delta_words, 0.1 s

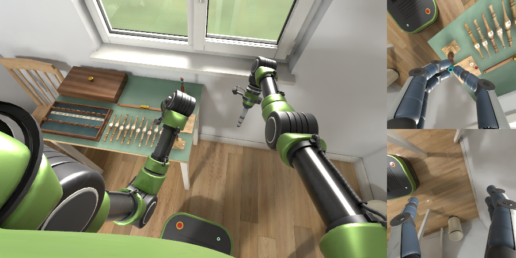R 244 747 532, 1 100 9, 43 -9 90, 126, tips 0 -75 146, 12 74 147, -12 74 147. L -86 716 434, 0 100 0, -65 0 76, 5, tips 0 12 146, 12 -10 147, -12 -10 147. Camera 913, 0 86 50, 100 0 0

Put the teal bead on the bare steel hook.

R right 0 L down 7 tipaway 0 close 5t500497499i500502499m500502499
